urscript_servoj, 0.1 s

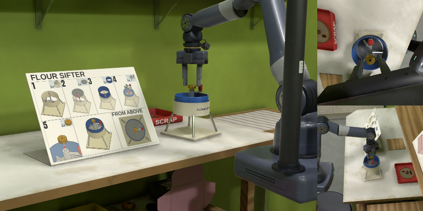R joints -12 28 76 0 76 68, 513 98 202, 0 -1 -100, -82 -57 1, 42. Torso joints 494. Base. Camera -968 1071 408, 86 -48 -16, -49 -87 1
servoj([-0.2157, 0.4861, 1.3250, -0.0067, 1.3329, 1.1804])
rq_move(157)
set_torso([0.494])
set_base([0.000, 0.000, 0.0000])

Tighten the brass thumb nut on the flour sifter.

servoj([-0.2146, 0.4177, 1.3344, -0.0041, 1.3435, 1.1787])
set_base([0.000, 0.000, -0.0001])
